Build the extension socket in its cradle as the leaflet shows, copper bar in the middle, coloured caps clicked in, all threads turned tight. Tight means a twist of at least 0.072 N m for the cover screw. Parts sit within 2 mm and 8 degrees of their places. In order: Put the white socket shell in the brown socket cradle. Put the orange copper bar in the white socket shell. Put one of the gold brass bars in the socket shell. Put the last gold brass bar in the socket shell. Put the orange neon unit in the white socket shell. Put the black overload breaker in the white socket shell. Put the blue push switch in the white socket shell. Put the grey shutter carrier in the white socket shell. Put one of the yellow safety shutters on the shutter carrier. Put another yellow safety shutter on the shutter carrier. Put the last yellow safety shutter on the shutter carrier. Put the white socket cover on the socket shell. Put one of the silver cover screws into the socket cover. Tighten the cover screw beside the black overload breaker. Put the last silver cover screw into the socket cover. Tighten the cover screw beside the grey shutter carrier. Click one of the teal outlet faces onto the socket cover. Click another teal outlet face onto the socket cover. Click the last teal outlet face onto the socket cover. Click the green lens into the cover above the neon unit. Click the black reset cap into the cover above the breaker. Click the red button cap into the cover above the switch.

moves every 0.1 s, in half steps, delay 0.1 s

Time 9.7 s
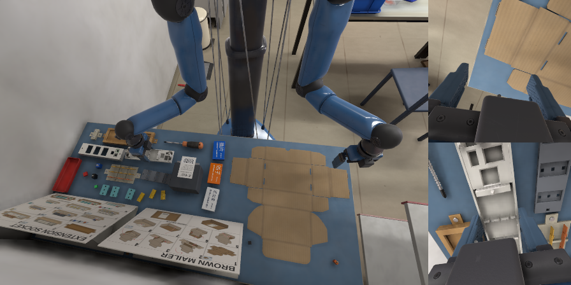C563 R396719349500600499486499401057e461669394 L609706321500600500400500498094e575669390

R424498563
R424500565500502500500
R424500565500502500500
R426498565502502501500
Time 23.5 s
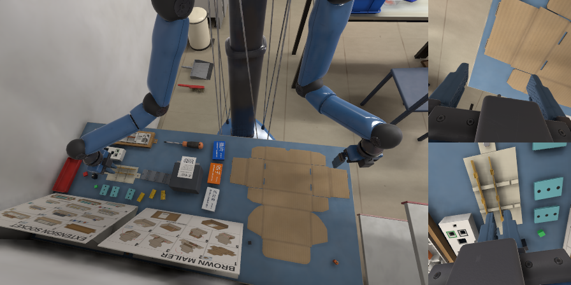C563 R360718329500600500483500401014e427658372 L608706321500600500400500498094e575669390

R500526500
R500530500
R500530500
R500522500
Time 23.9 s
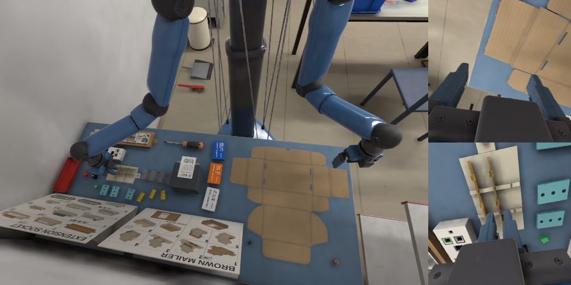C563 R360725328500600500483500401014e426658371 L608706321500600500400500498094e575669390

R500514500
hold
hold
hold
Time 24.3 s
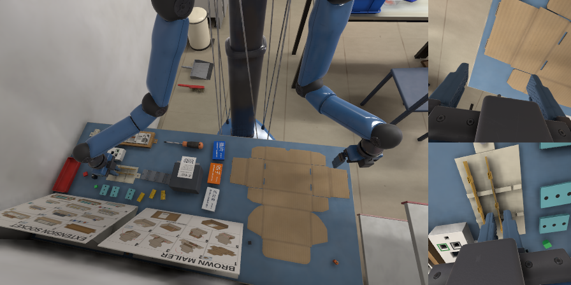C563 R360727328500600500483500401014e426658371 L608706321500600500400500498094e575669390

R501500502500500500486
hold
hold
hold
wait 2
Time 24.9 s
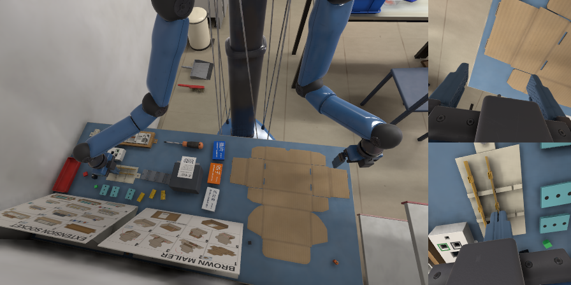C563 R359727329500600500483500401000e426658371 L608706321500600500400500498094e575669390

R501490502
R499472504
R498462523
R495462551
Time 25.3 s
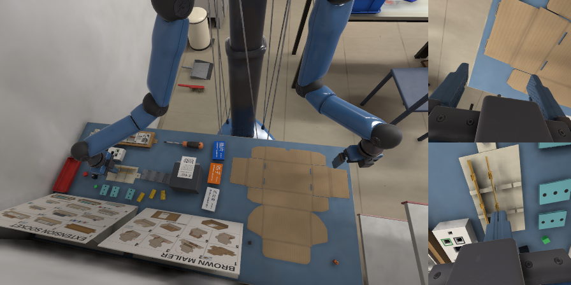C563 R359722330500600500483500401000e427658373 L608706321500600500400500498094e575669390

R490472579
R488488598
R487498609
R486500611
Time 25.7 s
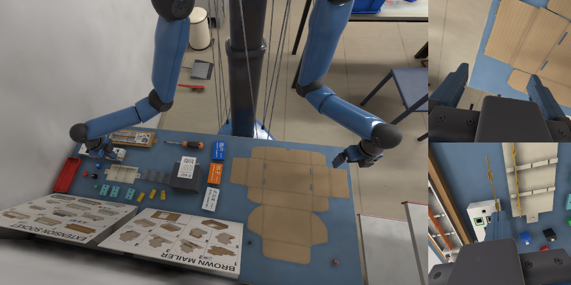C563 R357718351500600500483500401000e430662382 L608706321500600500400500498094e575669390

R488500602
R489500585
R492502564
R494504541
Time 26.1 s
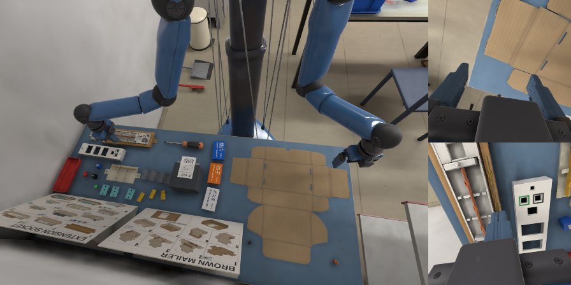C563 R354718370500600500483500401000e432663388 L608706321500600500400500498094e575669390

R498506523
hold
hold
hold
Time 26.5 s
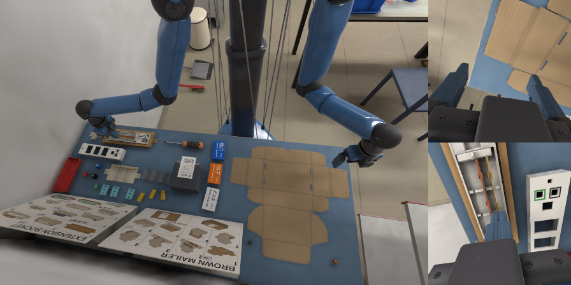C563 R354719373500600500483500401000e432663389 L608706321500600500400500498094e575669390

hold
R500508500
R501518502
R501520502
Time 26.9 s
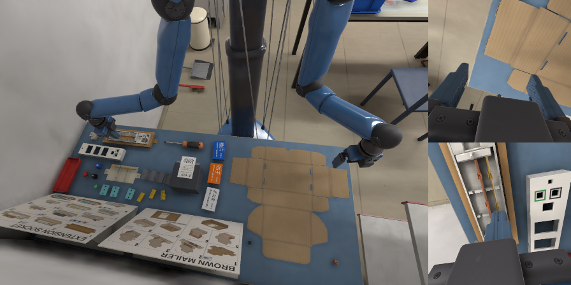C563 R354721373500600500483500401000e432663389 L608706321500600500400500498094e575669390

R500518500
R500514500
R500508500
hold
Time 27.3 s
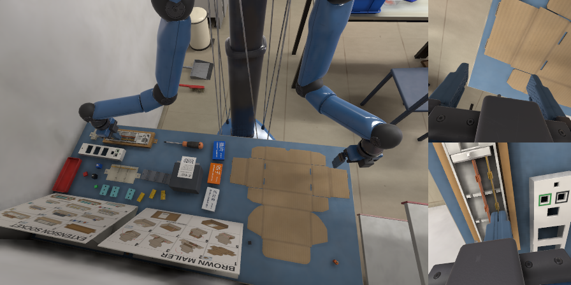C563 R354724373500600500483500401000e432663389 L608706321500600500400500498094e575669390

hold
hold
R500502500500500500510
R500502500500500500507
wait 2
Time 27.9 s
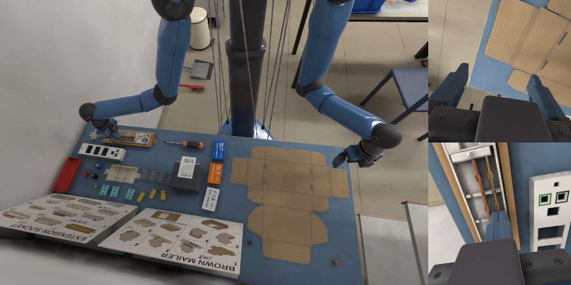C563 R354724373500600500483500401000e432663389 L608706321500600500400500498094e575669390

hold
R500502500
hold
hold
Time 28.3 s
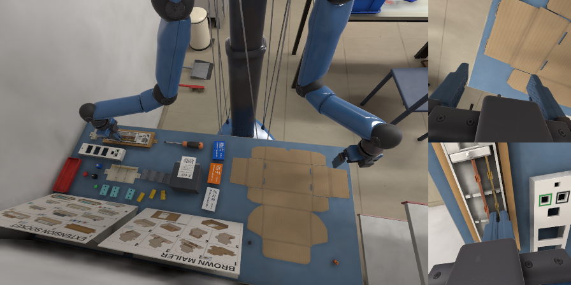C563 R354725373500600500483500401004e432663389 L608706321500600500400500498094e575669390

hold
R500496500
R499482498
R502468491
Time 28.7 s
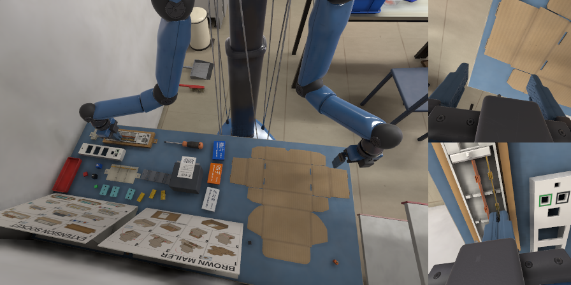C563 R354724373500600500483500401004e432663389 L608706321500600500400500498094e575669390

R505462470
R509464446
R513476422
R515490407
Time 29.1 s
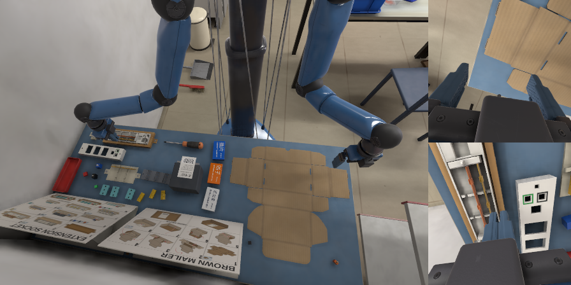C563 R355716364500600500483500401004e432663385 L608706321500600500400500498094e575669390

R517498400
R516500405
R514502418
R512504435
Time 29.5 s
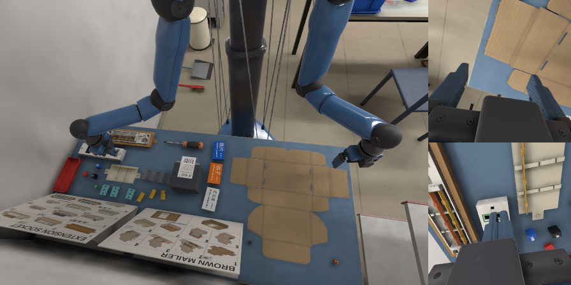C563 R359716343500600501483501401004e430661378 L608706321500600500400500498094e575669390

R507512457
R504516476
R502510491
hold
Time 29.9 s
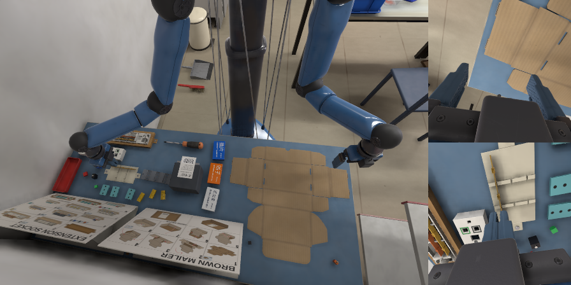C563 R361719335500600501483501401004e429660375 L608706321500600500400500498094e575669390

R500500500
hold
R501502502500500500510
R501512502
R500524500
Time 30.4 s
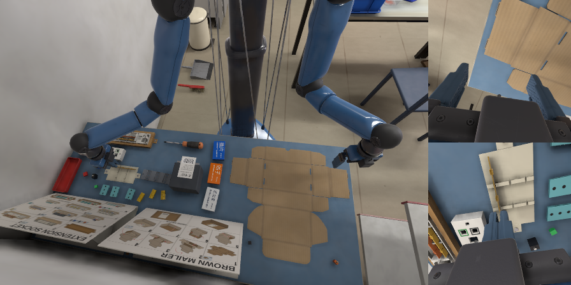C563 R361719335500600500483500401004e429660375 L608706321500600500400500498094e575669390

R500530500
R500528500
R500522500
R500514500
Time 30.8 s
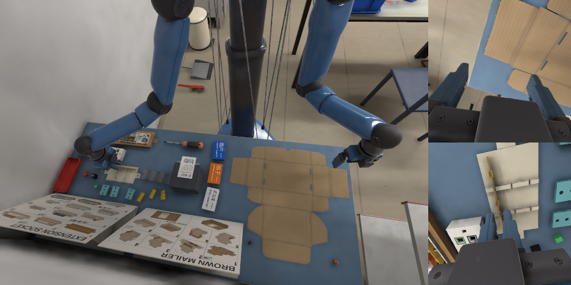C563 R361725335500600500483500401014e429660375 L608706321500600500400500498094e575669390

R500506500
hold
hold
R500498500498500501486
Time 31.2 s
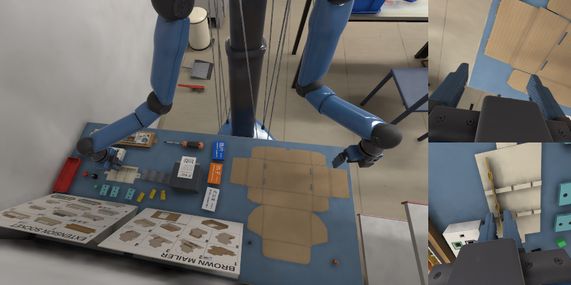C563 R361727335500600500483500401014e429660375 L608706321500600500400500498094e575669390

hold
R501500502500500500500
hold
hold
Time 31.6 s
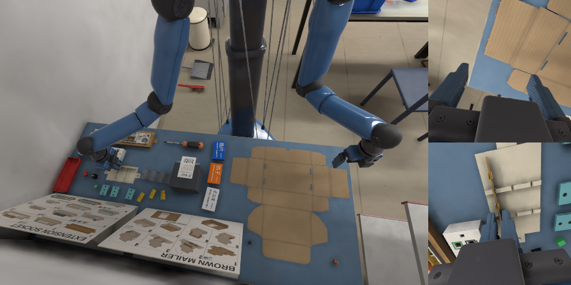C563 R361727335500600500483500401001e429660375 L608706321500600500400500498094e575669390

R500500500
R500492500
R501476502
R498462515
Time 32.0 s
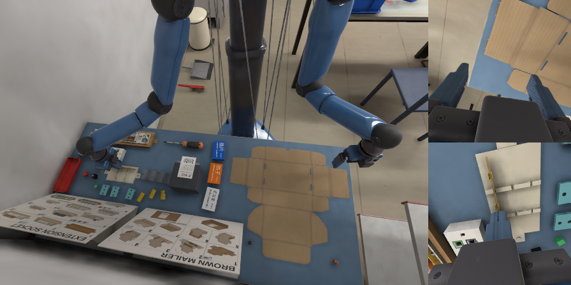C563 R361724335500600500483500401000e430660376 L608706321500600500400500498094e575669390

R495456536
R493462560
R492476581
R491488591
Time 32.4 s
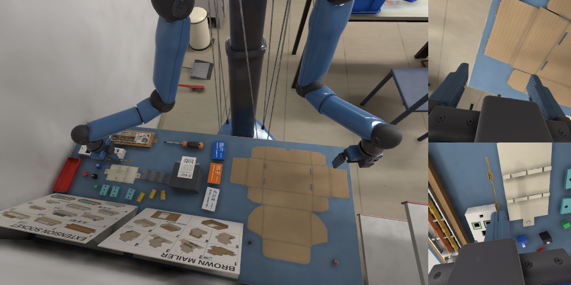C563 R359717347500600500483499401000e432662381 L608706321500600500400500498094e575669390

R489496594
R490500596
R489500594
R489502585
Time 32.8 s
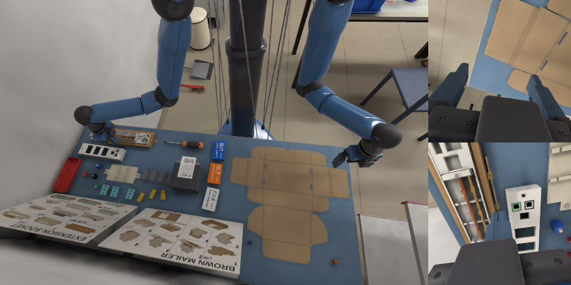C563 R357716368500600499483499401000e434664388 L608706321500600500400500498094e575669390

R492504572
R493508553
R496516532
R498516515
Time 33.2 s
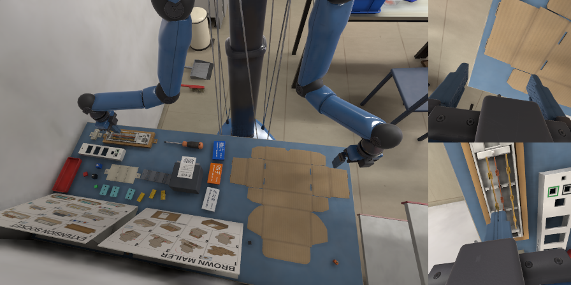C563 R355718380500600499483499401000e434664391 L608706321500600500400500498094e575669390

hold
hold
hold
hold
R500508500
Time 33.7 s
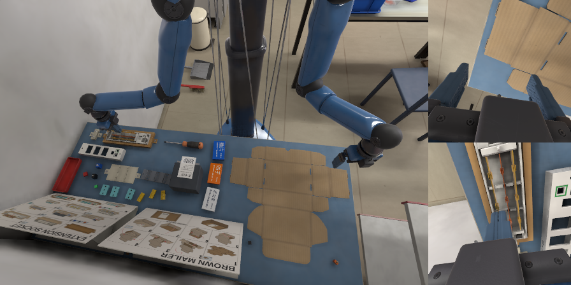C563 R355719381500600500483500401000e434664392 L608706321500600500400500498094e575669390

R502518501
R502520501
R500518500
R500512500
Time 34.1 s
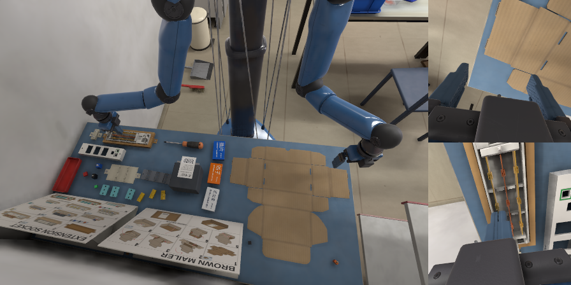C563 R355723381500600500483500401000e435664392 L608706321500600500400500498094e575669390

R500508500
R500504500
hold
hold
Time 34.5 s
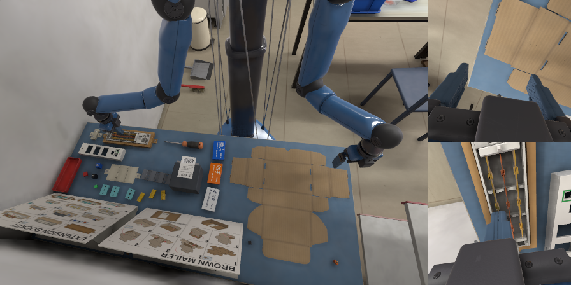C563 R355724381500600500483500401000e434664392 L609706321500600500400500498094e575669390

R500504500500500500510
R500504500500500500507
hold
hold
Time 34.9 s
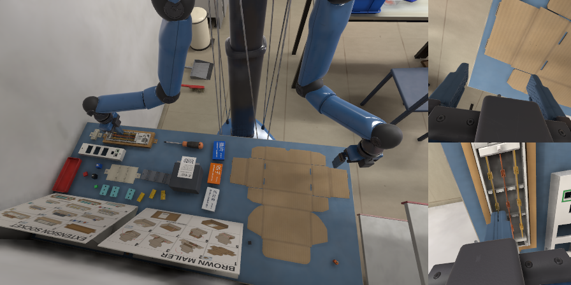C563 R355724381500600500483500401000e434664392 L609706321500600500400500498094e575669390

hold
hold
hold
hold
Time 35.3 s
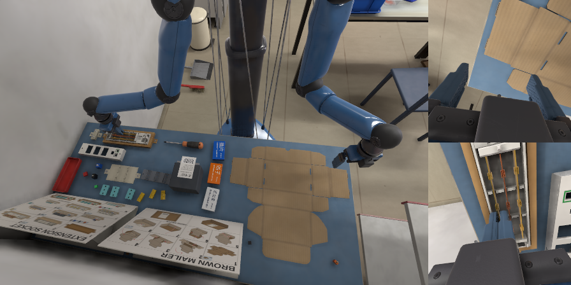C563 R355725381500600500483500401004e435664392 L608706321500600500400500498094e575669390

hold
hold
R502480499
R505460497
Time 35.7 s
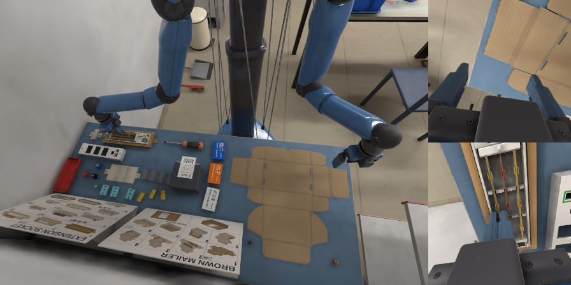C563 R355723381500600500483500401004e435665392 L608706321500600500400500498094e575669390

R517446487500508500500
R533440475500518500500
R551442458500526500500
R568452445499530498500
